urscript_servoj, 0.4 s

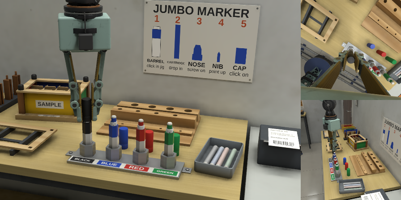R joints 15 39 106 0 35 -42, 752 -200 130, 0 0 -100, 44 -90 0, 23. Torso joints 144. Camera -163 -594 508, 92 23 -33, 25 -97 2
servoj([0.2699, 0.6792, 1.8563, -0.0002, 0.6036, -0.7285])
rq_move(221)
set_torso([0.144])

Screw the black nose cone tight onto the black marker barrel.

servoj([0.2714, 0.6795, 1.8556, 0.0058, 0.6051, -0.0801])
rq_move(255)
